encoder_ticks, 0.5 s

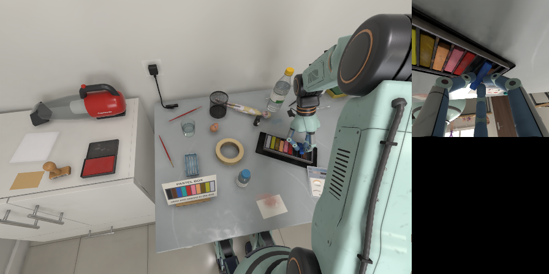R joints 24 31 98 -14 64 102, 334 -239 40, -46 -12 -88, -38 -87 32, 14, tips 0 -18 146, 11 8 145, -10 8 145. Torso joints 147. Base. Head -10 56. Camera 54 198 635, 55 -10 -83, -17 -98 0
2319,2398,3165,1885,2771,3205,14,0,-18,146,11,8,145,-10,8,145,147,0,0,2048,1933,2684

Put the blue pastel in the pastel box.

2411,2380,3188,2073,2712,3029,1,0,-12,144,8,3,143,-8,5,143,147,0,0,2048,1933,2684
